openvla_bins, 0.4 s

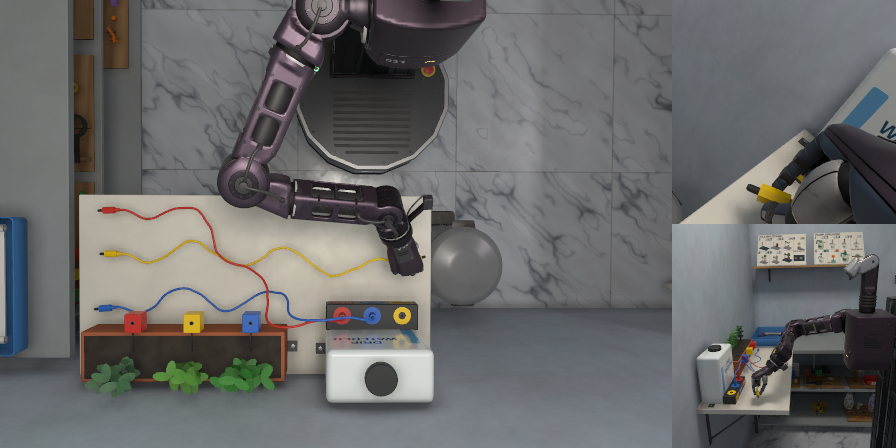R 168 77 1156, 22 11 97, 27 95 -17, 4, tips 13 27 104, 14 50 106, 5 38 53, -9 35 48, -18 35 43. Base. Camera 1207, 2 2 -100

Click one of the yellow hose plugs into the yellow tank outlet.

126 138 114 101 90 100 0 128 128 128 128 128 128 128 128 128 128 128 128 128 128 128 128 128 128
